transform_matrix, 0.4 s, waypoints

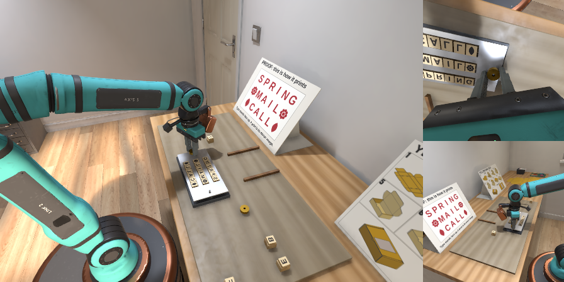R 399 197 876, 0 0 -100, -63 77 0, 26. Camera 424 -503 1419, 6 81 -58, 100 -9 -2
matrix: -0.773 -0.634 -0.004 0.399 -0.634 0.773 -0.001 0.197 0.003 0.002 -1.000 0.876; gripper: 0.026

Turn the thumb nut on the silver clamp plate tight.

matrix: -0.993 0.119 -0.004 0.399 0.119 0.993 0.002 0.197 0.004 0.002 -1.000 0.876; gripper: 0.015
